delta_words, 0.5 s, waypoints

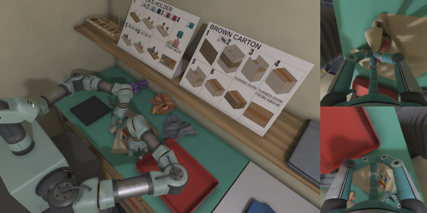R -57 944 574, 0 100 0, -95 0 30, 10, tips 0 -13 147, 11 7 147, -11 7 147. L -182 968 772, -17 96 -20, 5 21 98, 0, tips 0 9 144, 6 -5 143, -7 -5 143. Base. Camera 1043, 4 71 70, 100 -6 0

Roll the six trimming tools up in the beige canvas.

R right 0t500500499i500500500m499500499 L right 15 down 18 away 16 tipnear 1 tipleft 1 open 34t500474481i469519469m531519468 B500500500
